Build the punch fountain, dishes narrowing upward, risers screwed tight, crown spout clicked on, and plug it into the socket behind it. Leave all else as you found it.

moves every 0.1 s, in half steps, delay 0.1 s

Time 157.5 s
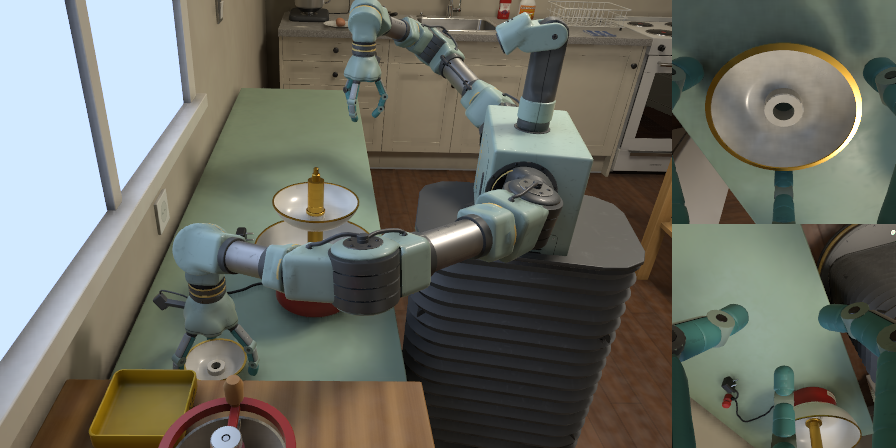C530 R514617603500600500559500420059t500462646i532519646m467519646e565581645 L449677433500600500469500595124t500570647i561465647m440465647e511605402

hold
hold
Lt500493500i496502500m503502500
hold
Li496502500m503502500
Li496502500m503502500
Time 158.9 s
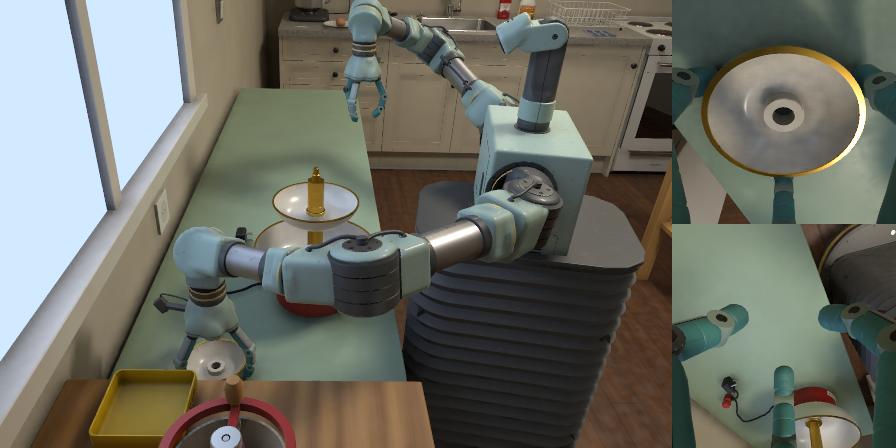C530 R514617603500600500559500420059t500462646i532519646m467519646e565581645 L449678433500600500469500595101t500560647i550471647m449470647e511605402

Lt500497500i496502500m504503500
Lt500496500i496503500m504503500
Lt500501500i499500500m500501500
Lt500496500i494504500m505503500
Lt500491500i489507499m511506499
Lt500487500i485509499m516509499
Lm514508499
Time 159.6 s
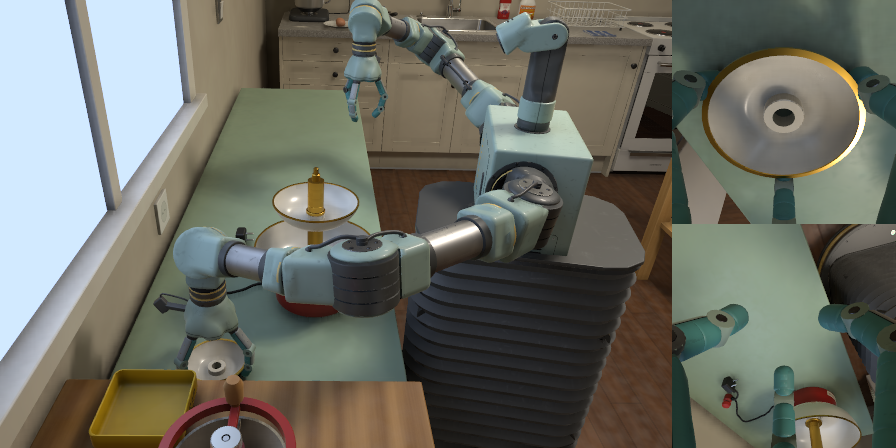C530 R514617603500600500559500420059t500462646i532519646m467519646e565581645 L449678433500600500469500595090t500556647i544475646m455473646e511605402

Lt500486499i486508498m514509498
Lt500487499
hold
Li487509498m513510498
hold
L502492500
L504472501500502500500
L505442503500504500500
L514402512500508500500
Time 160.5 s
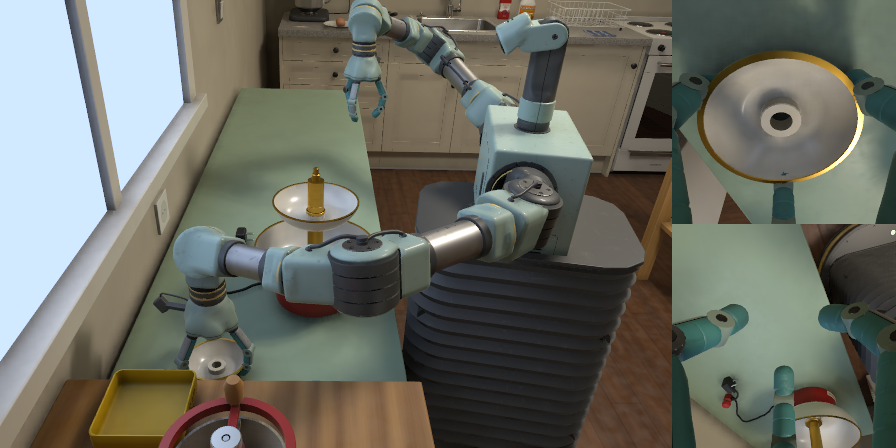C530 R514617603500600500559500420059t500462646i532519646m467519646e565581645 L449677433500600500469500595086t500554646i542475646m457474646e511605402

L525372523502510500500
L538354538502514500500
L549350552502516500500
L558352564502516499500i488510499m513511499
L562356572502518499500
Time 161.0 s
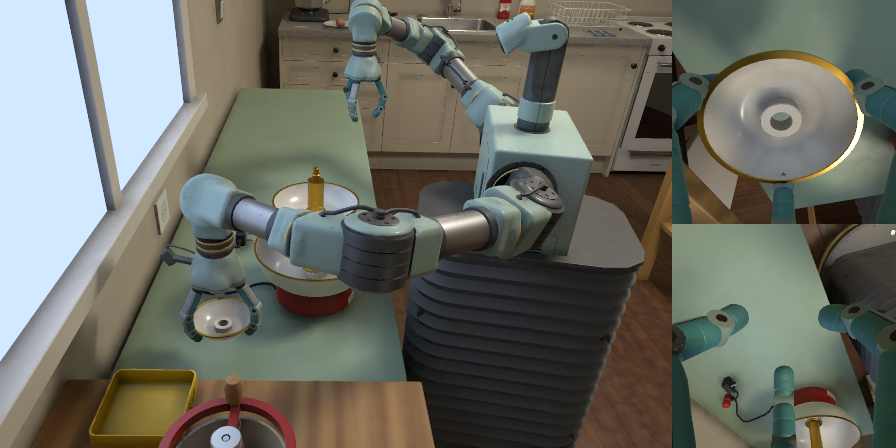C530 R514616603500600500559500420059t500462646i532519646m467519646e565581645 L453654438499600501476499597086t500554646i542475646m457474646e514593400

L565362578502518499500
L565366585502518500500
L568372589502518500500
L571376594502518500500
L571380601502518499500
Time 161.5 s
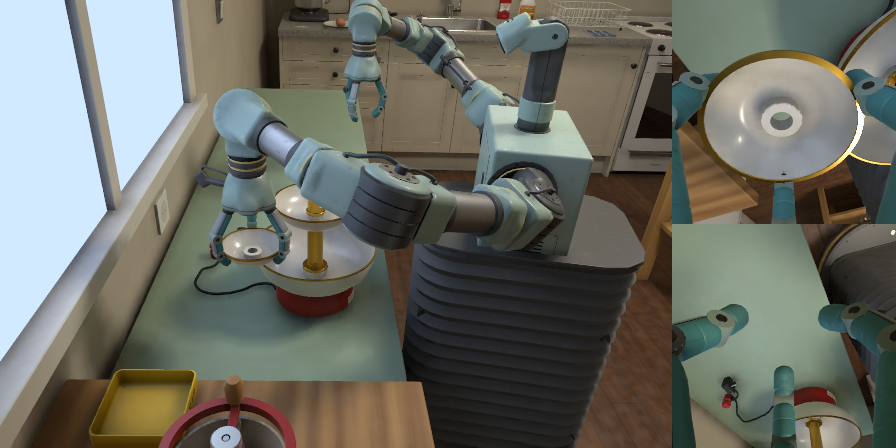C530 R514617603500600500559500420059t500462646i532519646m467519646e565581645 L467624456499600503490497599086t500554646i542476646m456475646e517575406

L572384605502518499500
L573392611502518499500
L574402616502518500500
L574424616502516500500
L571448611502514500500
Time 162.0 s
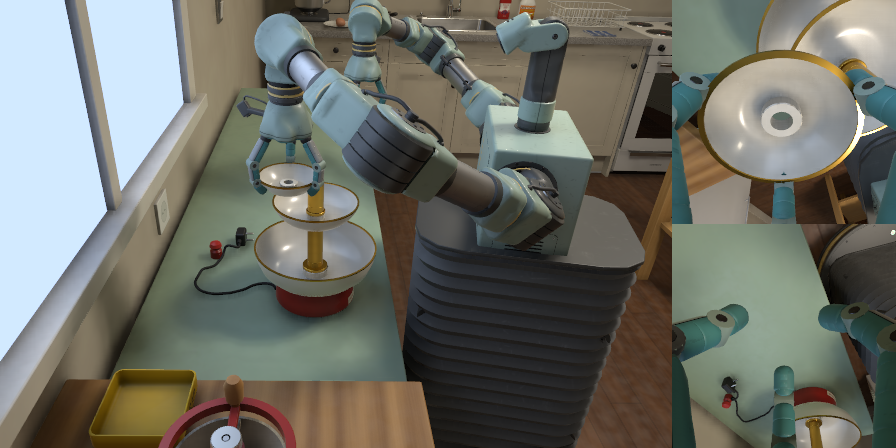C530 R514617603500600500559500420059t500462646i532519646m467519646e565581645 L480604475500600504501496600086t500554646i542476646m456475646e517564416

L557486585502510500500
L538516555
L520538526502504499500
L510542509i489510498m512511498
L504532501
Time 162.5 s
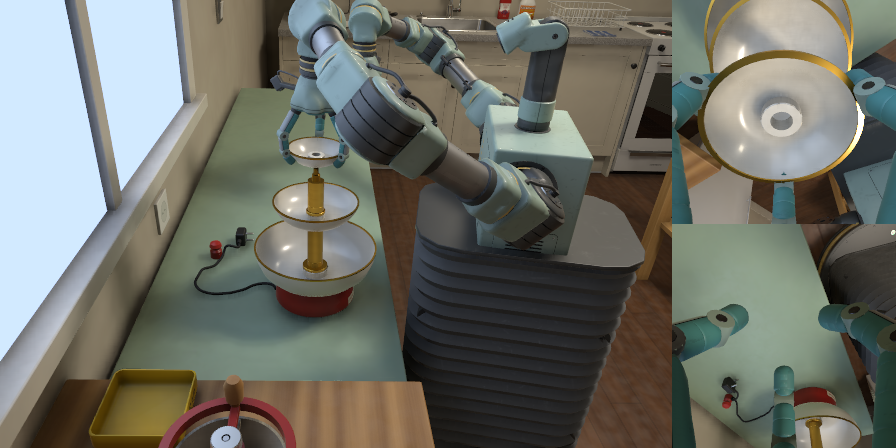C530 R514617603500600500559500420059t500462646i532519646m467519646e565581645 L490602492500600504508496600086t500554646i542476646m456475646e513562425

hold
hold
hold
hold
hold
hold
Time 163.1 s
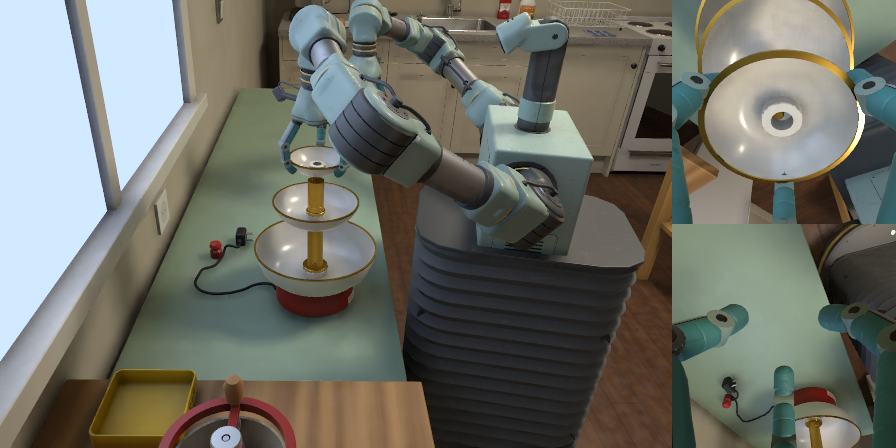C530 R514617603500600500559500420059t500462646i532519646m467519646e565581645 L490605492500600505509495599086t500555646i542476646m457475646e512563424

hold
L501498496
L501498494
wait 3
Li490510499m511511499
hold
L502500499
L502504499500500502500
L500508498
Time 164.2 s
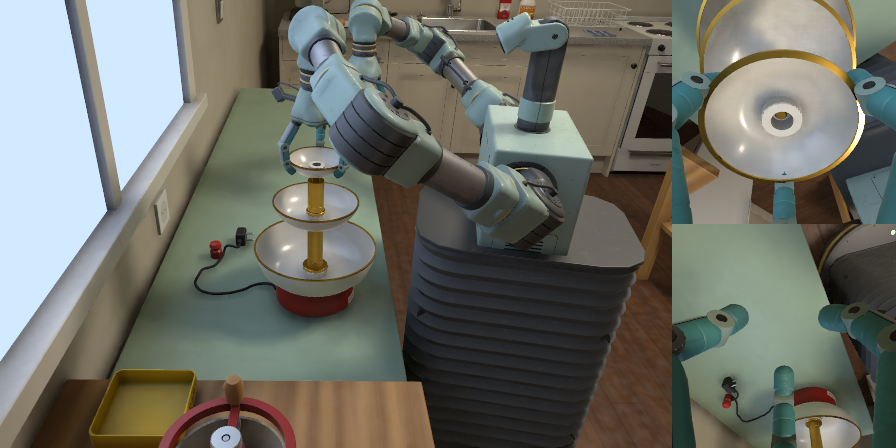C530 R514617603500600500559500420059t500462646i532519646m467519646e565581645 L490605492500600505509495599086t500555646i542476646m456475646e512564424

L500512498
L500512498
L502514499
L502512499
L502512499
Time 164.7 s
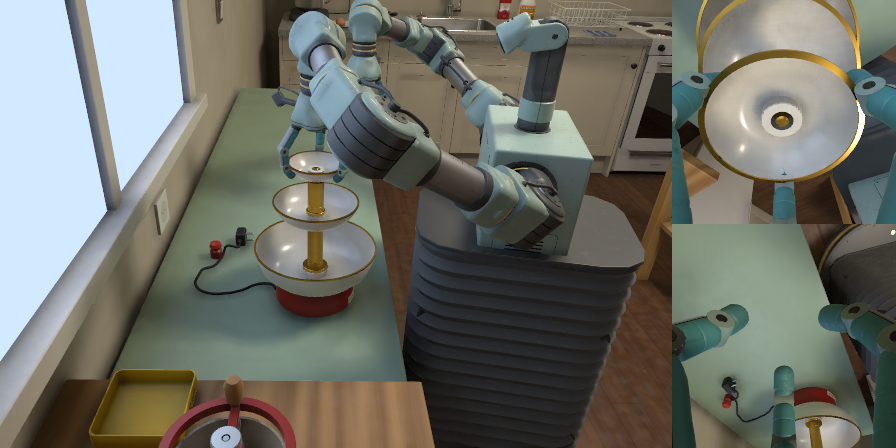C530 R514617603500600500559500420059t500462646i532519646m467519646e565581645 L490608492500600505509495600086t500555646i542477646m456475646e512565424

L502512499
L502512499
L502510499
hold
L502498499
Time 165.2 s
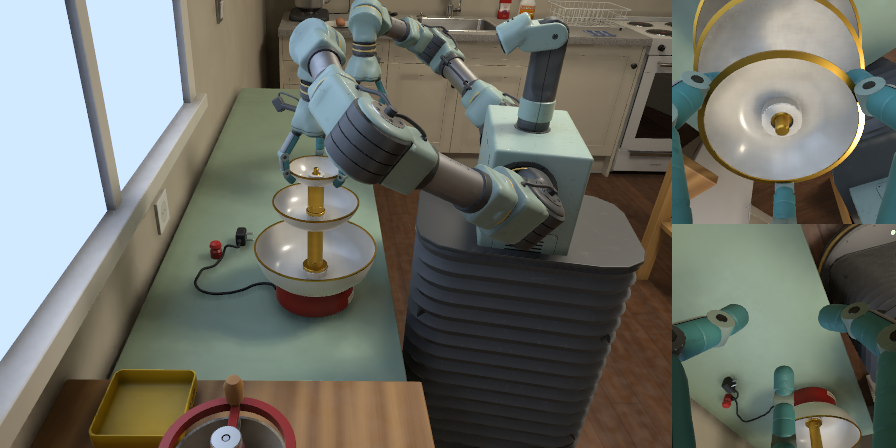C530 R514617603500600500559500420059t500462646i532519646m467519646e565581645 L490610492500600505509495600085t500554646i542477646m456476646e511566423

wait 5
L502496499t500490499i492506499m509509499
Lt500496500i497502500m503504500
Lt500501500i501500500m499500500
L503494497t500502500i502499500m498499500
Lt500503500i503499500m498498500
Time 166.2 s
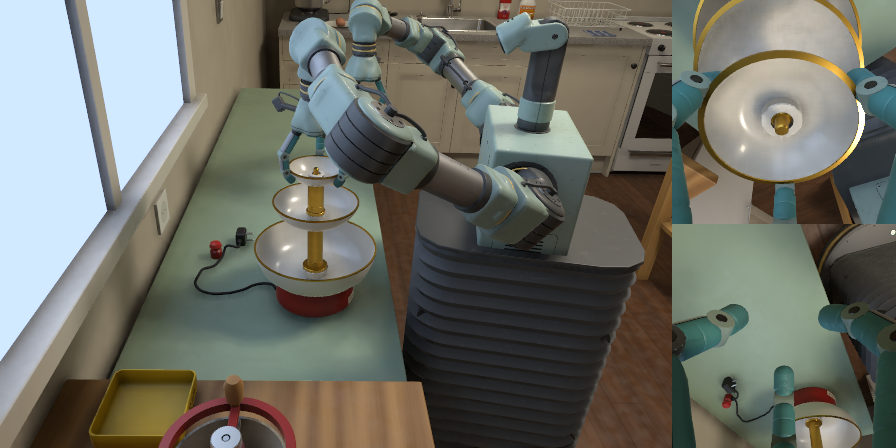C530 R514617603500600500559500420059t500462646i532519646m467519646e565581645 L490610492500600505509495600090t500557646i544476646m455475646e511566423

L503494497t500503500i503498500m497498500
L502494499t500511500i513492500m489493500
L502492499t500515500i516489500m485491500
L502484499t500511500m488492500
L503474497t500503500i507495500
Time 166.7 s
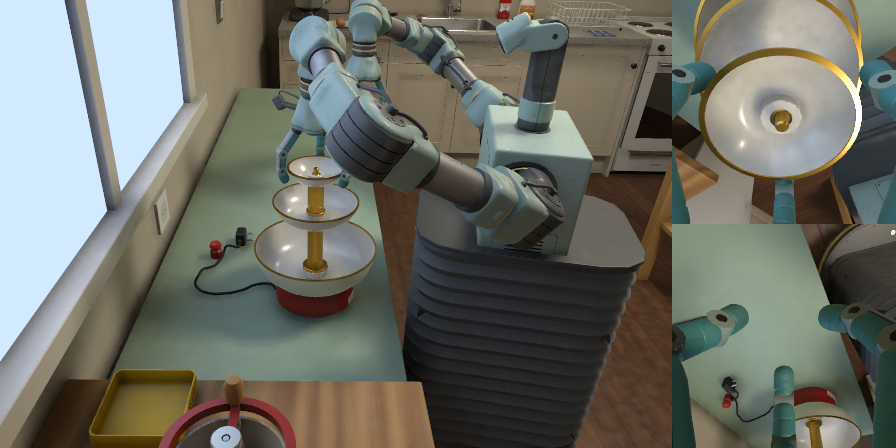C530 R514617603500600500559500420059t500462646i532519646m467519646e565581645 L490609492500600505509495599122t500571646i559467647m441466646e511565423

L503458497
L503448497
L503456497
L503472497
hold
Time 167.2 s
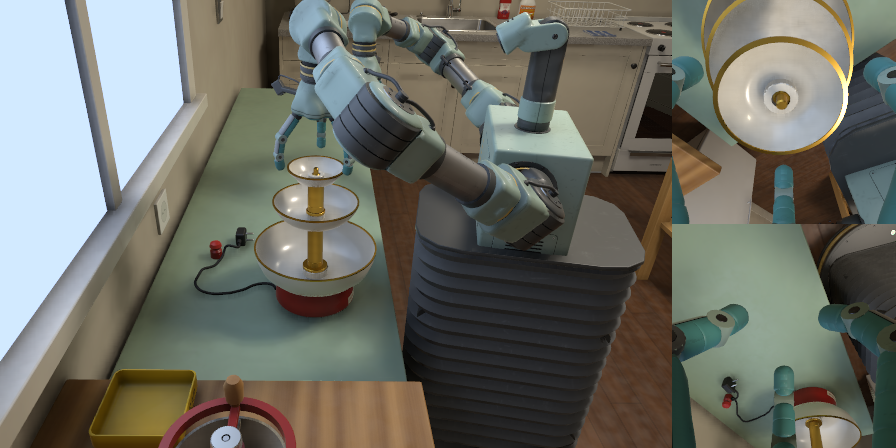C530 R514617603500600500559500420059t500462646i532519646m467519646e565581645 L490601491500600505509495600124t500570646i561465647m439465646e514561425

hold
hold
Rt500504500i497498500m503498500 L501482473498488500500
Rt500505500i496498500m504498500 L501466447496472499500
Ri496498500 L500444411496452499500
Rt500504500i496498500m504498500 L501432391494438499500
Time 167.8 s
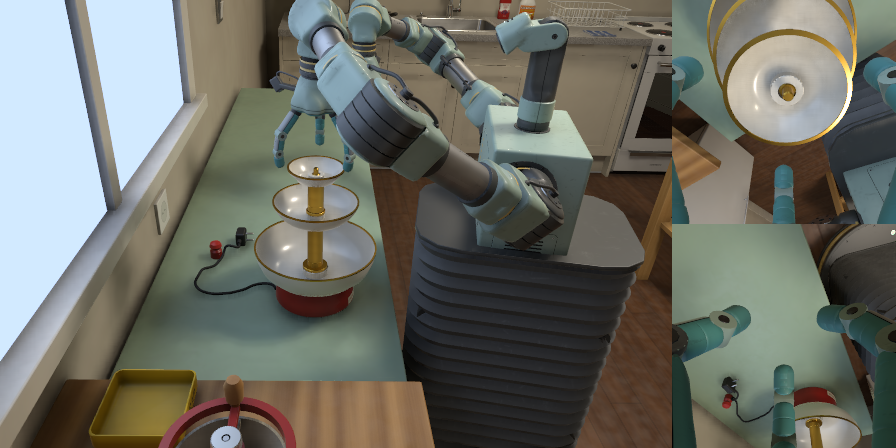C530 R514617603500600500559500420053t500466646i530517646m470517646e565581645 L490598487500600503500497600124t500570646i561465647m439465646e518559421

Rt500504500i496498500m504498500 L502436395494442499500
Rt500504500m504498500 L501448416494454499500
Rt500503499i496498499m504498499 L501468449496474499500
Rt500510497i487492495m513492495
Rt500503499i496497499m504497499
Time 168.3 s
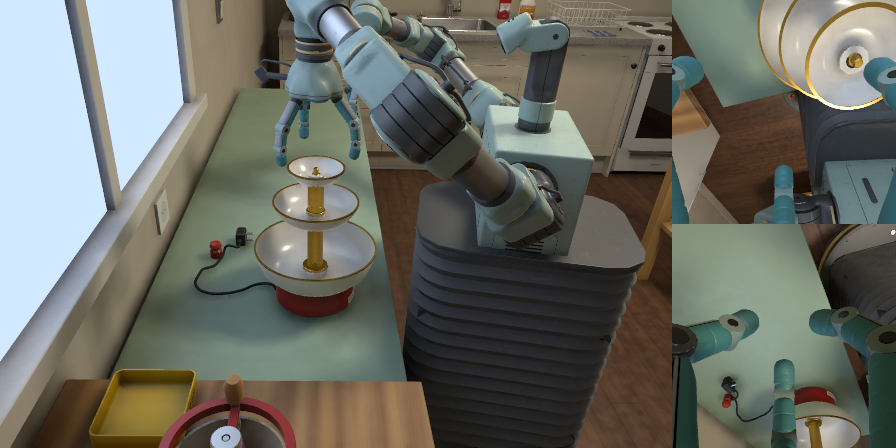C530 R514616603500600500559500420041t500471646i525514646m475515646e565581645 L490587470500600501468500595124t500570646i561465647m439465646e526554415

Rt500509497i489493496m511493496
Rt500495502i507504503m494504503
hold
hold
hold
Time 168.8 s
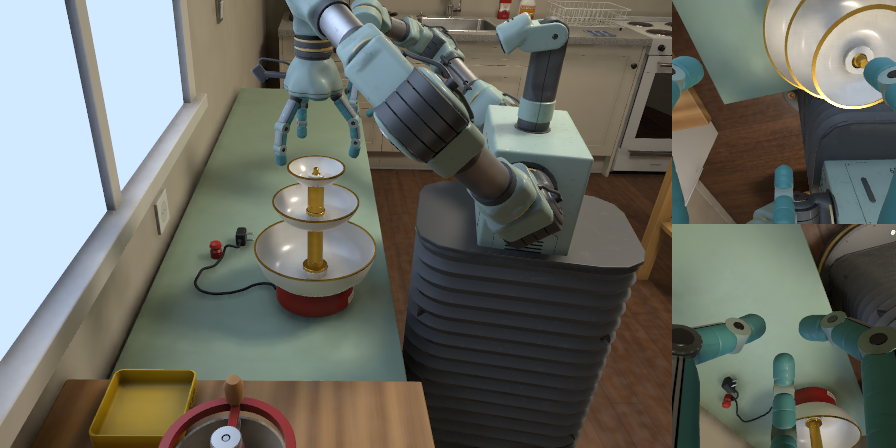C530 R514617603500600500559500420034t500474646i521512646m479512645e565581645 L489587469500600500468500595124t500570646i561465647m439465646e526554415

hold
L504498501
hold
hold
L502498499
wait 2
B500499504
B500495515
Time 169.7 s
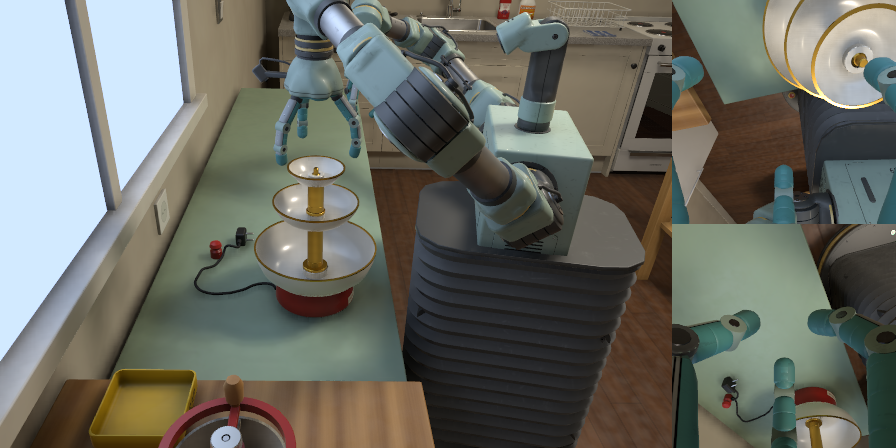C530 R514617603500600500560500420041t500471646i525514647m475515646e565581645 L490587469500600500468500595124t500570646i561465647m439465646e527554415

B500489532
B500484548
B500480560
L503496503 B500477568
B500476572
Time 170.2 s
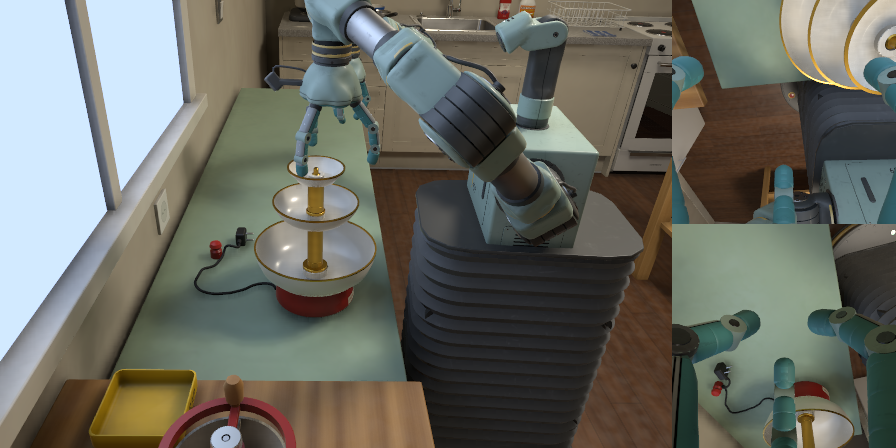C530 R502616596500600500571500429041t500471646i525514647m475515646e549581645 L498587460500600500454500589124t500570646i561465647m439465646e540554412

B500477571
B500478565
B500481556
B500486543
B500492527
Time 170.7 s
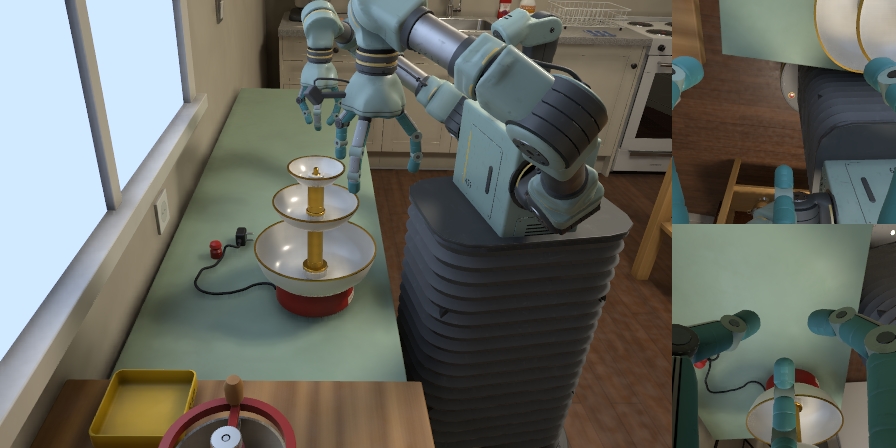C530 R486617582500600500585500448041t500471646i525514647m475515646e520581640 L514587449500600500435500576124t500570646i561465647m439465646e567554412

B500496512
B499496512
B496493525
B494487543
B492483557
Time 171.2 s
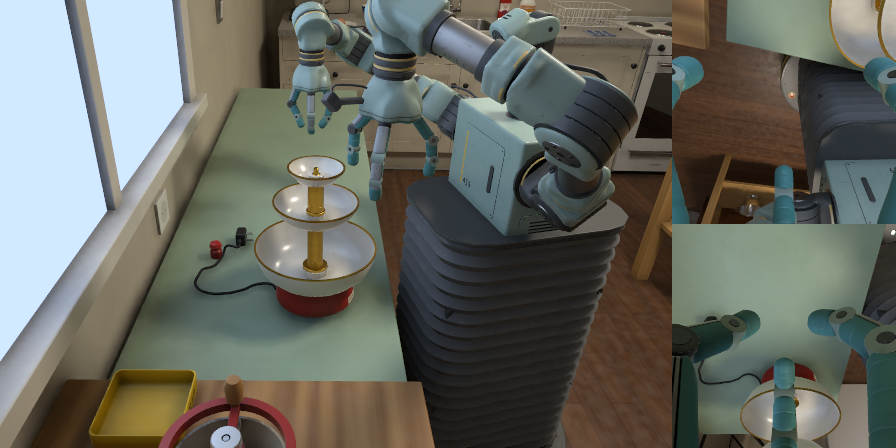C530 R482617574500600500590500456041t500471646i525514647m475515646e508581635 L522587444500600500427500569124t500570646i561465647m439465646e580554414

B491479566
B490478571
B491477572
B491479568
B492482560
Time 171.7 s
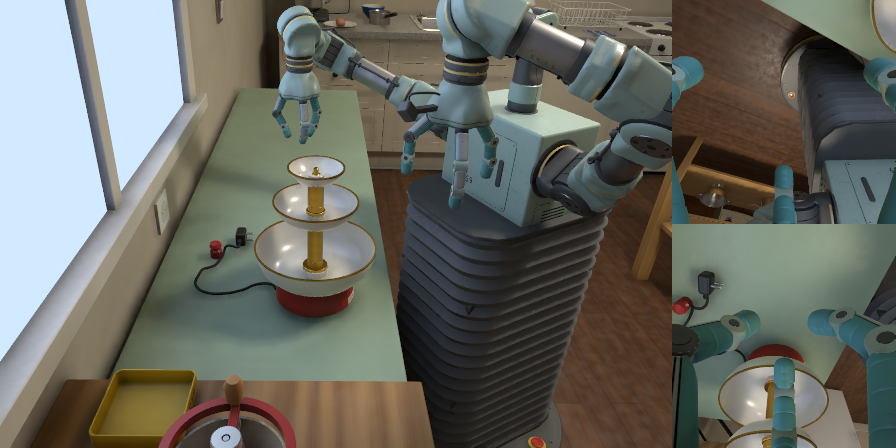C530 R476616556500600500598500480041t500471646i525514647m475515646e486581621 L547587440500600500413500549124t500570646i561465647m439465646e611554424

B494486547
B496491532
B498496514
hold
hold
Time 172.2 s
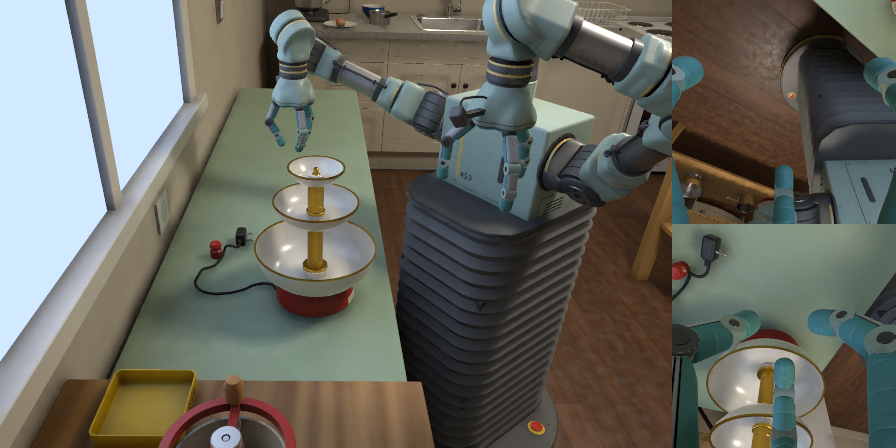C530 R475617548500600500599500490041t500471646i525514647m475515646e478581613 L557587440500600500408500540124t500570646i561465647m439465646e622554430

hold
hold
hold
R484516492500496500500
R460536478500492500500
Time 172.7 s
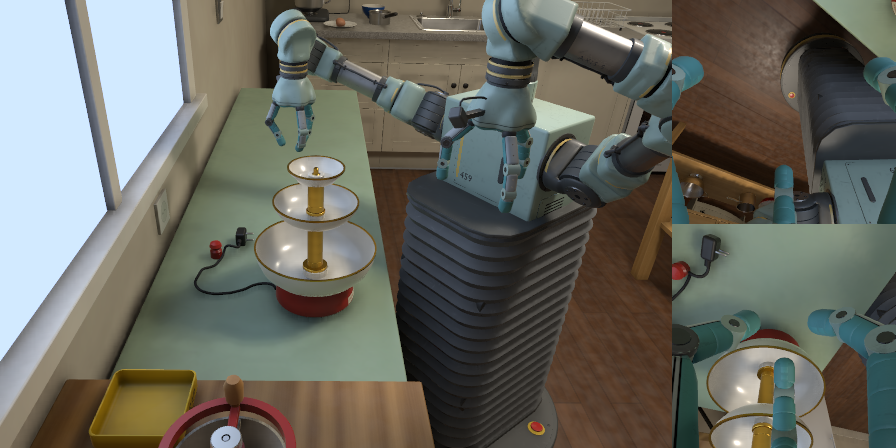C530 R475617548500600500599500490041t500471646i525514647m475515646e478582614 L557587440500600500408500540124t500570646i561465647m439465646e622554430

R434566461500484500500
R420588451500478500500
R421612447500474502500
R432628450500472502500
R445640457500470502500
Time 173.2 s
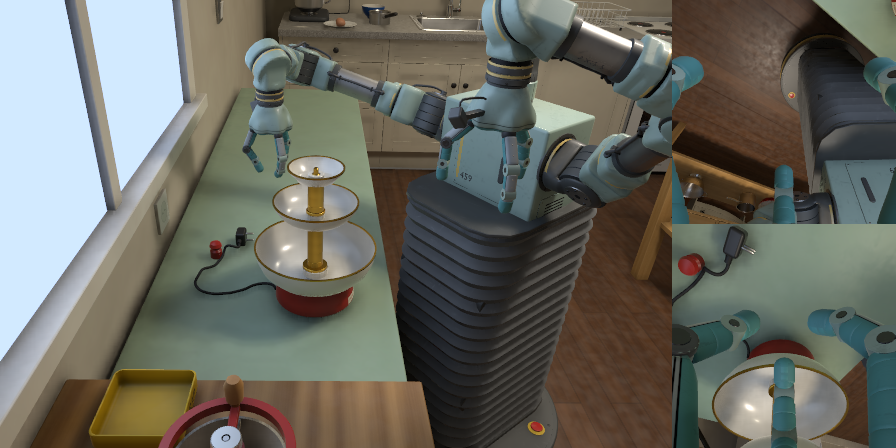C530 R461632540501600500600499502041t500471646i525514647m475515646e475587608 L557587439500600500408500540124t500570646i561465647m439465646e622554430

R454642463500468502500
R442628467500468502500
R422606468498470501500
R395574467498472501500
R379548465500476502500
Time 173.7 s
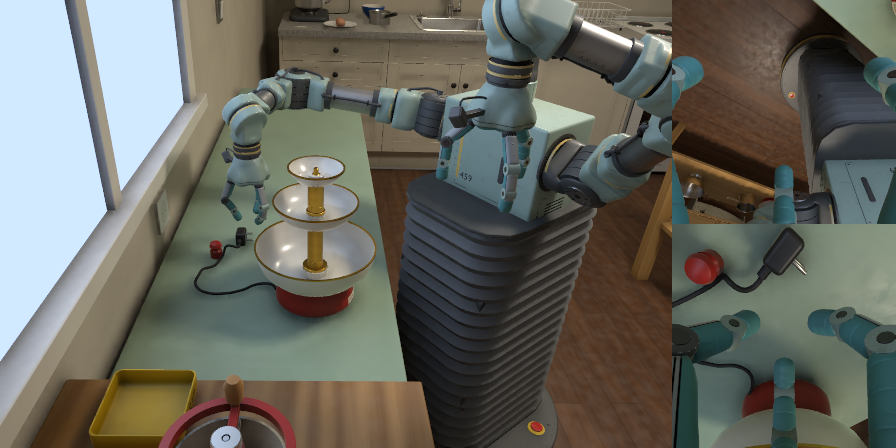C530 R448658532500600500597499524041t500471646i525514647m475515646e471601600 L557587440500600500408500540124t500570646i561465647m439465646e622554430

R392532469500480502500
R418524473500486502500
R453514484
hold
hold
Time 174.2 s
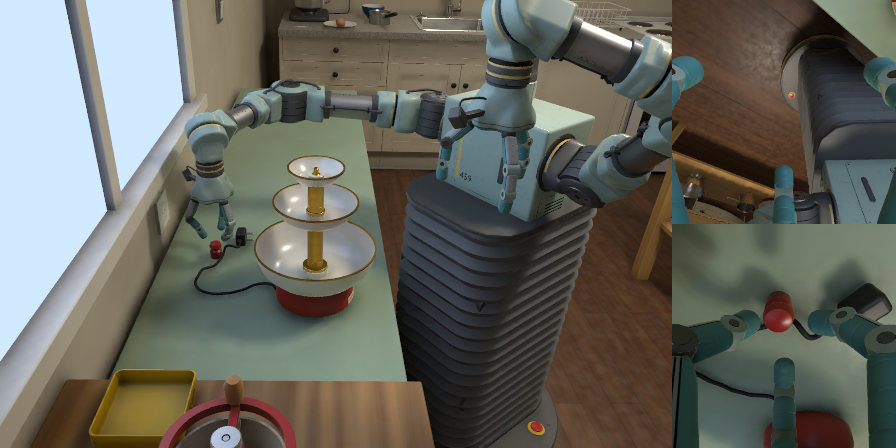C530 R430665526500600500594500535041t500471646i525514647m475515646e469604585 L557587439500600500408500540124t500570646i561465647m439465646e622554430

hold
R502498500
hold
R502510499
R500532498
R500548498
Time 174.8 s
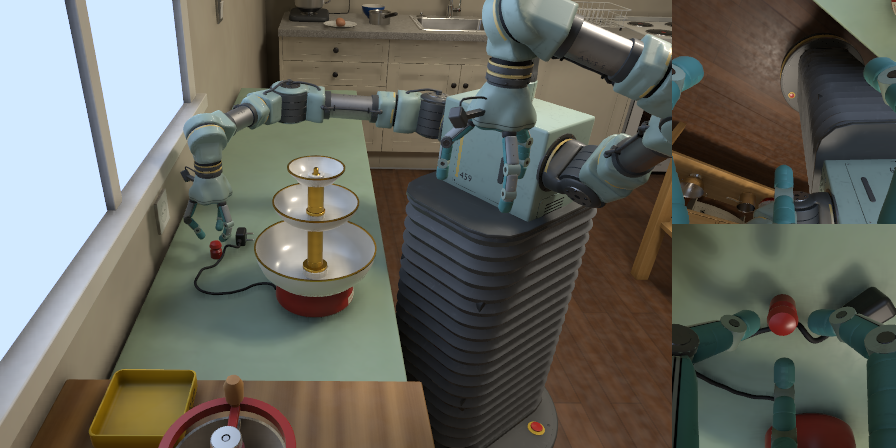C530 R430666526500600500594500535041t500471646i525514647m475515646e469605585 L557587440500600500408500540124t500570646i561465647m439465646e622554430

R500552498
R502540500
R502522500500498500500
hold
hold
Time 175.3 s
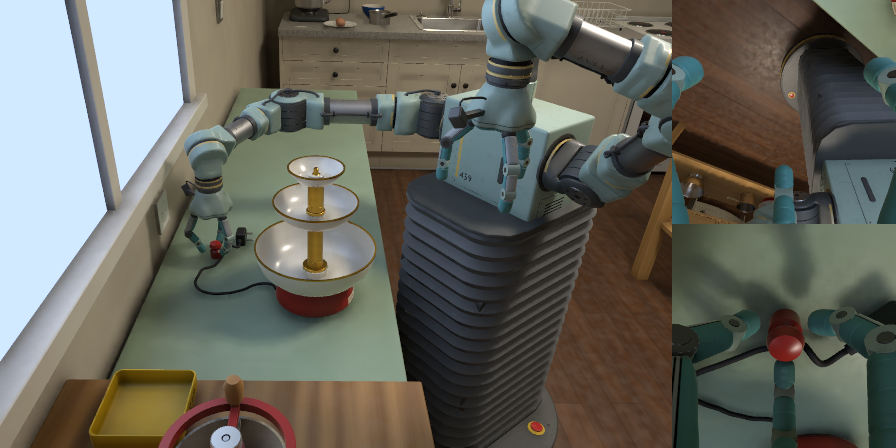C530 R429675526500600500594500535041t500471646i525514647m475515646e469610584 L557587440500600500408500540124t500570646i561465647m439465646e622554430

hold
Rt500504500i496498500m503498500
Rt500505500m504497500
Ri495498500
Rt500505500i495497500m504497500
Rt500505500i496497500m504498500
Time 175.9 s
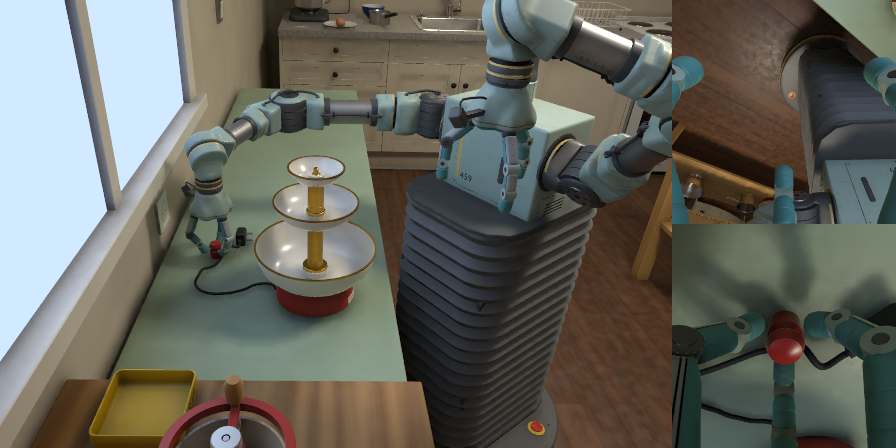C530 R429675526500600500593500535032t500476646i521512647m479512646e469610584 L557587440500600500408500540124t500570646i561465647m439465646e622554430

Ri496497500m504498500
Rt500505500i495497500m504498500
Rt500505500i495498500m504498500
Rt500505500i495497500m504498500
Rt500503498i494497497m505497497
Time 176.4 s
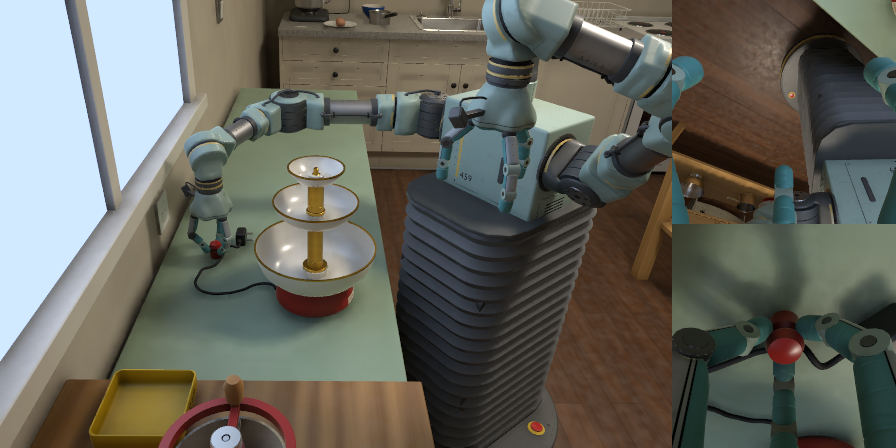C530 R429675526500600500593500536022t500482647i516509647m483510647e469610584 L557587440500600500408500540124t500570646i561465647m439465646e622554430

Rt500511494i484491490m515491491
Rt500518490i475486483m524486484
Rt500520489i474485482m526486483
hold
Rt500518490
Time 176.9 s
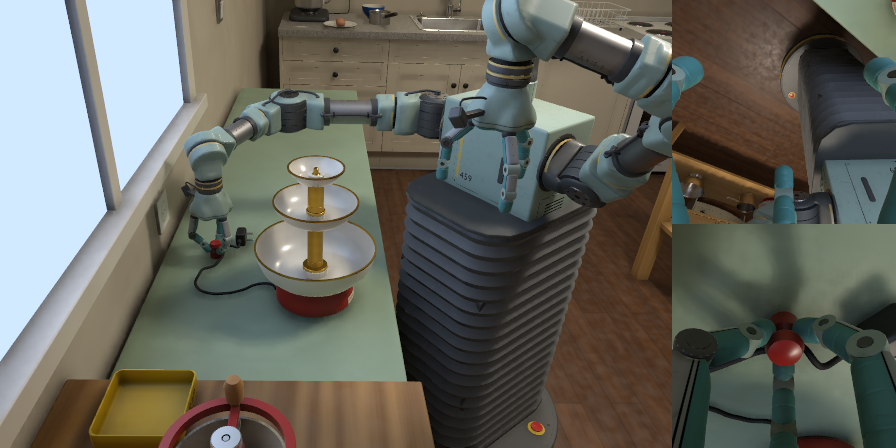C530 R429675526500600500593500535016t500485645i514508646m485509646e469610584 L557587440500600500408500540124t500570646i561465647m439465646e622554430

hold
hold
R510474502
R520448503
R548416506500498500500
R578396509500496500500
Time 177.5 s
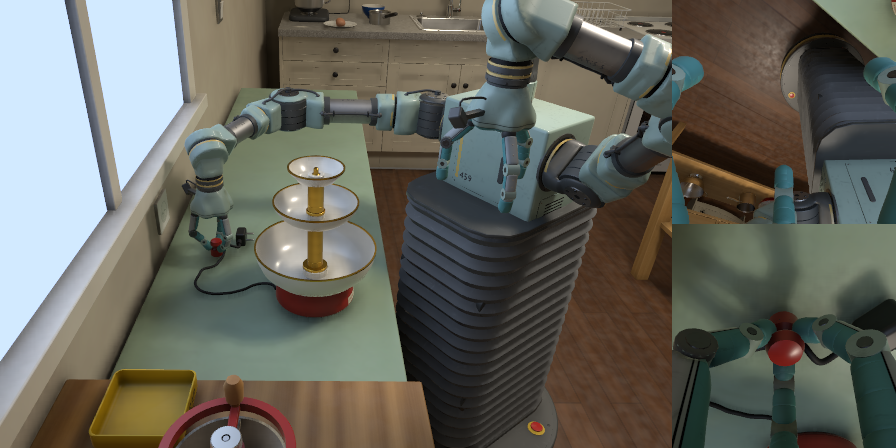C530 R430672526500600500593500536016t500485645i514508646m485509646e469608585 L557587440500600500408500540124t500570646i561465647m439465646e622554430

R602382511500494500500
R612378512502492499500
R613374508502492499500
R611370503502492499500
R606366498500492498500
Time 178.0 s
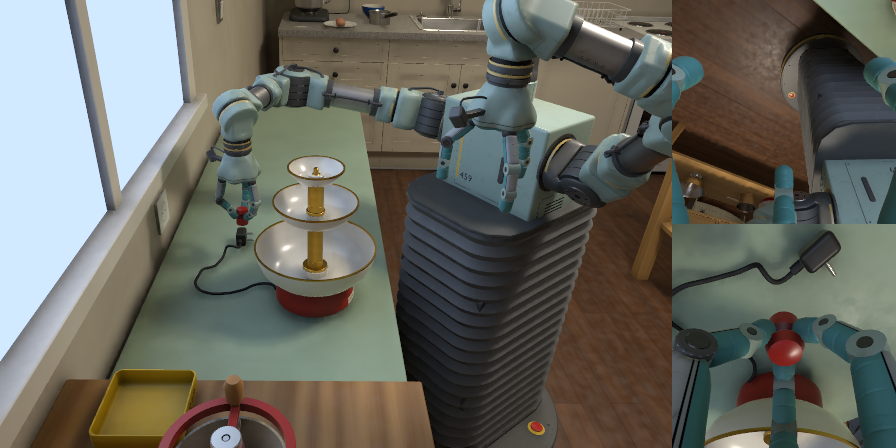C530 R451648527500600500592500540016t500485645i514508646m485509646e471593595 L557587440500600500408500540124t500570646i561465647m439465646e622554430

R601362491501492496500
R594358480503492497500
R588358469502492499500
R580358452502492499500
R575362439500492498500
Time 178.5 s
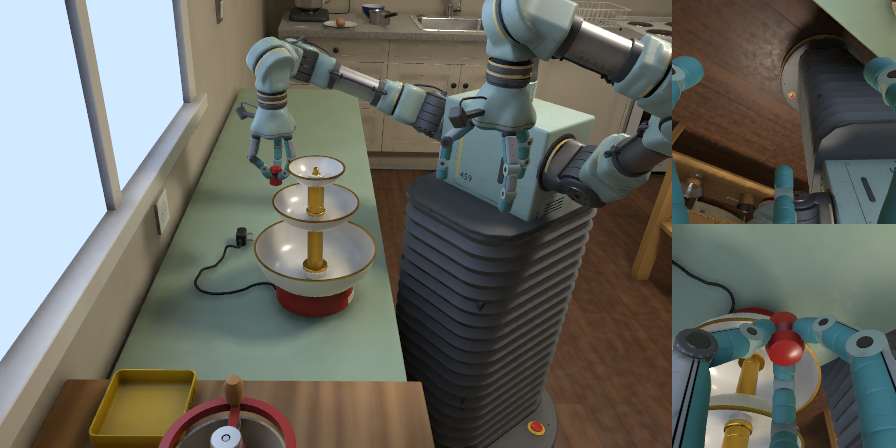C530 R469620524501600501589499545016t500485645i514508646m485509646e476576590 L557587440500600500408500540124t500570646i561465647m439465646e622554430

R570368421500492498500
R567380406500492498500
R565402389500492498500
R563426380500492500500
R555462388500494500500
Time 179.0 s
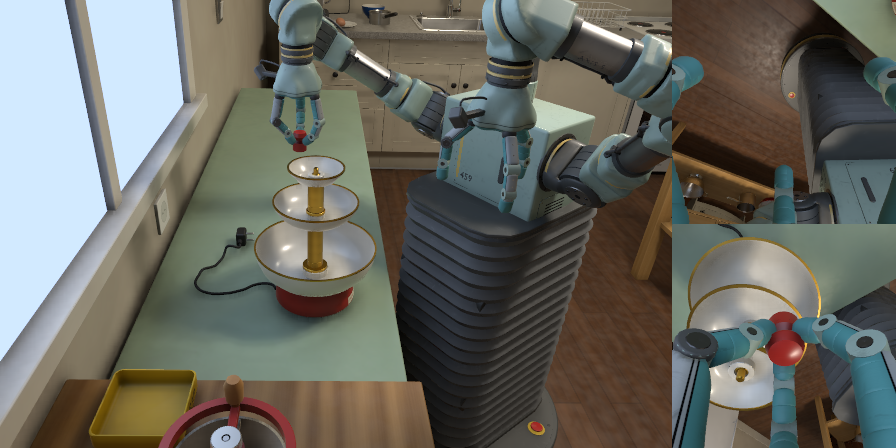C530 R483596506502600502587497550016t500485645i514508646m485509646e488559569 L557587440500600500408500540124t500570646i561465647m439465646e622554430

R543494410500496500500
R527522443
R514534470
R504526491
hold
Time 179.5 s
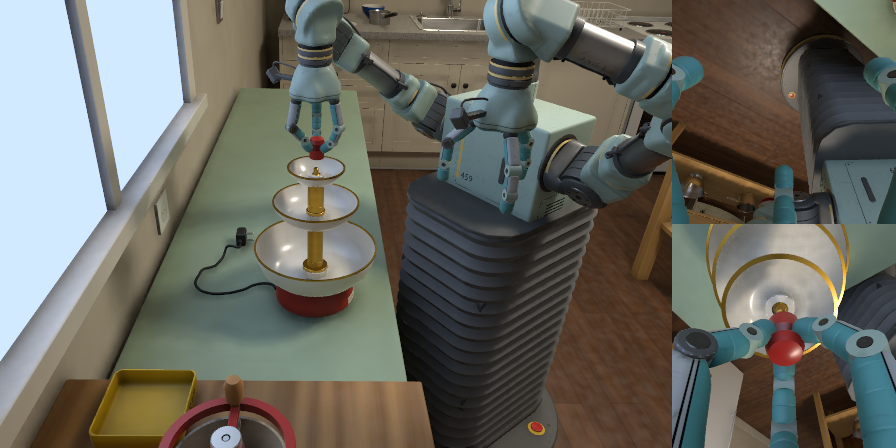C530 R490597491502600503585497552016t500485645i514508646m485509646e491560556 L557587439500600500408500540124t500570646i561465647m439465646e622554430

R501504502
hold
hold
hold
R499504504
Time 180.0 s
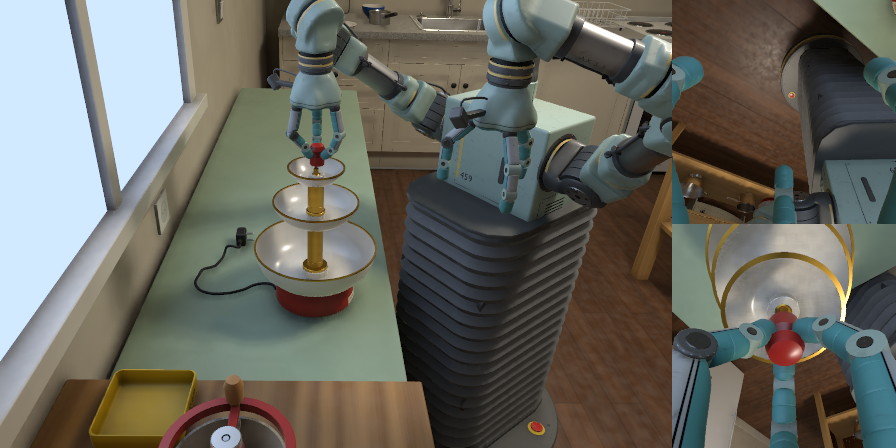C530 R490598490502600503585497552016t500485645i514508646m485509646e491560556 L557587439500600500408500540124t500570646i561465647m439465646e622554430

R499512504
R499518504
R501518504i474487482
R501512504500500498500
hold
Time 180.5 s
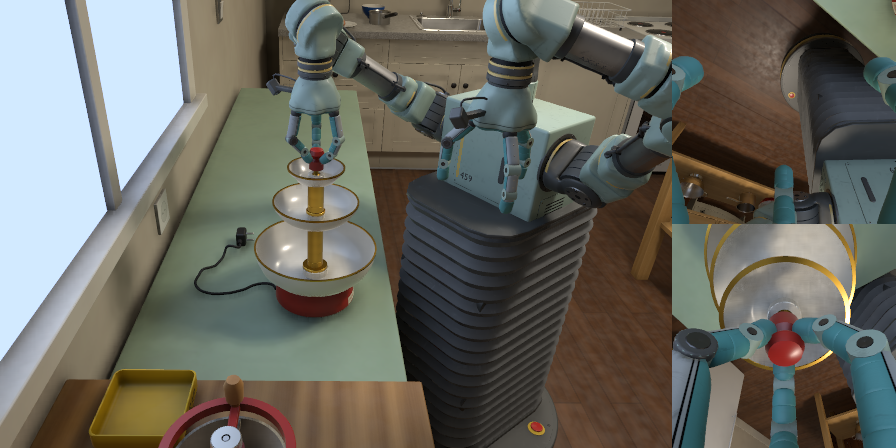C530 R490600491502600502585497552016t500485645i514508646m485509646e490562557 L557587439500600500408500540124t500570646i561465647m439465646e622554430

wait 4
R501504504
R501502504
R501500504
R503498505
hold
R503498503
R504496501
R502496500
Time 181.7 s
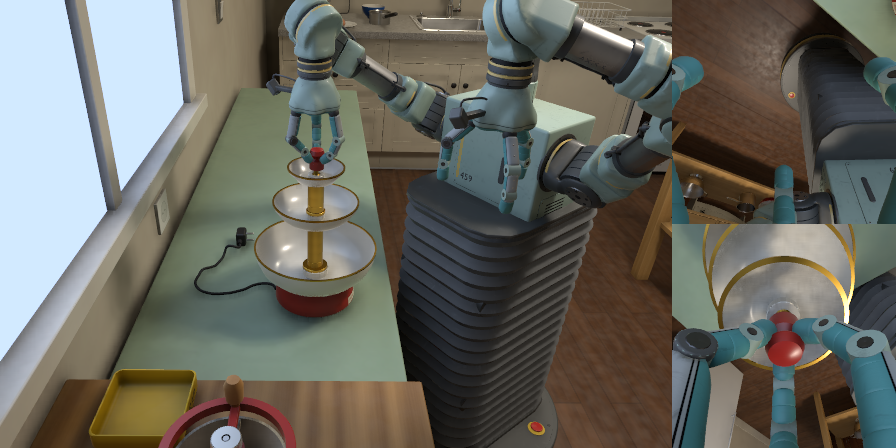C530 R490600491503600503585496552016t500485645i514508646m485509646e490562556 L557587439500600500408500540124t500570646i561465647m439465646e622554430

R502498500
R501502502
R501504502
R501506504t500517491i475486483m526487483
R499506504
R500504502
